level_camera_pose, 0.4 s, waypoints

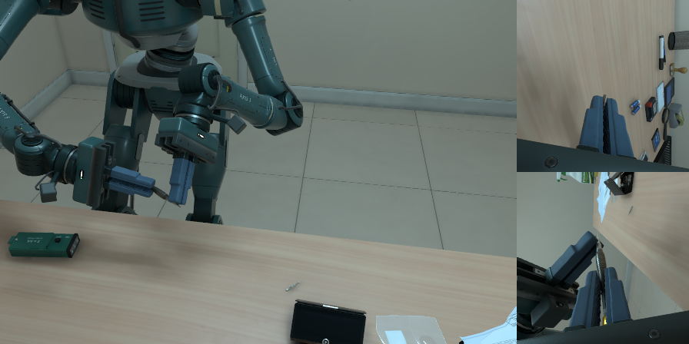R -195 504 656, 96 19 -21, -24 94 -24, 7. L -135 498 622, -15 65 -74, -49 -70 -52, 3. Camera 631, 0 58 81, 100 0 0
R451626414596519479476594476007 L466625405485565426451430448003

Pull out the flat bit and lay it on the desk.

R451626414596519479476594475001 L472626397484567428444434450000
